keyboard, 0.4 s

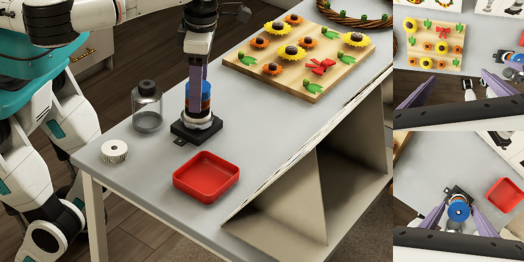R 25 794 1144, 0 100 0, -14 0 -99, 74. L 148 630 1394, 0 100 0, -40 0 -92, 128. Camera 889, 2 61 79, 100 -3 0

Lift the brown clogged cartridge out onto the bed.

R> r1 x31
